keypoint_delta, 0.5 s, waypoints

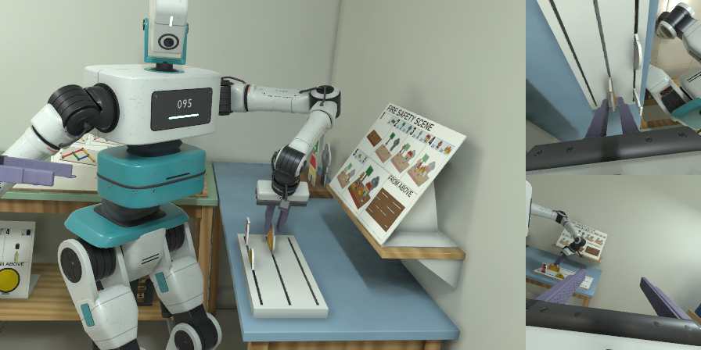R -336 295 855, 99 7 12, 14 -21 -97, 128. L 79 545 1295, -6 87 49, -99 0 -14, 23. Base. Camera 639, 3 29 96, 100 -9 0

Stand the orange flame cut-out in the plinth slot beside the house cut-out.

R500500500501500500500500500 L500529508500502498500502498 B500500500
